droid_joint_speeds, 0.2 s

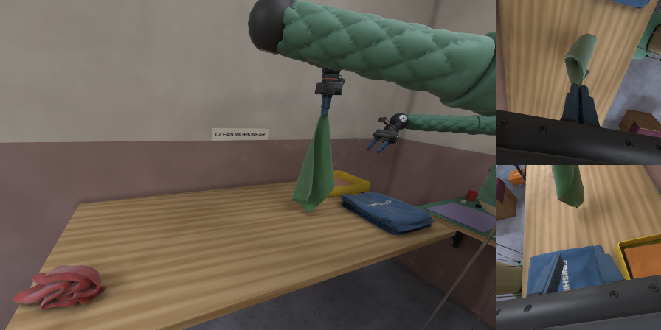R joints 74 59 -82 117 109 -52 -44, 680 -143 329, 0 71 -70, 100 0 0, 49. L joints 110 53 -99 117 103 -91 -27, 679 227 502, 0 0 -100, -100 0 0, 3. Torso joints 833. Base. Camera -83 925 531, 87 -40 -28, -40 -91 7

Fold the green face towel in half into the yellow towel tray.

[0.00, 0.00, 0.00, 0.00, 0.00, 0.00, 0.00, 0.55, 0.00, 0.00, 0.00, 0.00, 0.00, 0.00, 0.00, 0.98, 0.000, 0.000, 0.000, 0.00]
